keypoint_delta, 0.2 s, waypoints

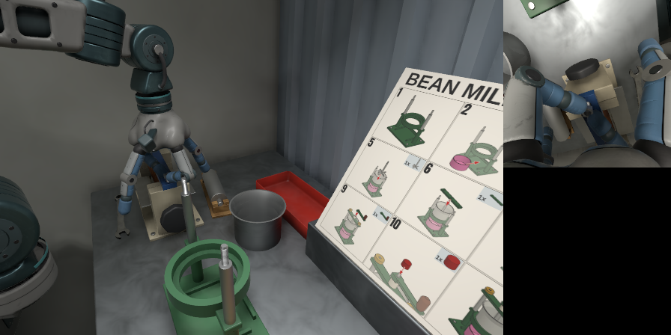R -174 313 510, 0 100 0, -78 0 63, 8, tips 0 -14 127, 98 0 155, 0 14 126, -98 0 156. Base. Camera 431, -1 48 88, 100 2 0

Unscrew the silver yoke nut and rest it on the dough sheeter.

R500498500494500505506500495t500502498i500500500m500497497r500500500 B500500500
